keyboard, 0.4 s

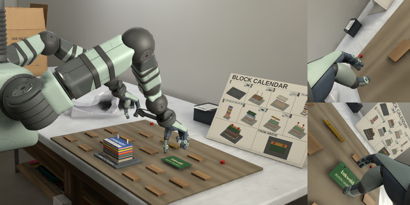R 90 497 1328, 1 100 1, 78 -1 62, 66, tips 12 0 104, 20 79 105, 6 79 105, -8 34 55. L -77 493 1699, 4 100 4, -78 6 -62, 28, tips 13 -19 104, 20 -59 105, 5 -59 105, -8 -34 55. Base. Camera 566, 1 25 97, 100 -4 0

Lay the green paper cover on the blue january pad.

R> d4 f23 w2 x1 L> d1 f3 w23 thumb -1 0 0 index 0 -1 0 middle 0 -1 0
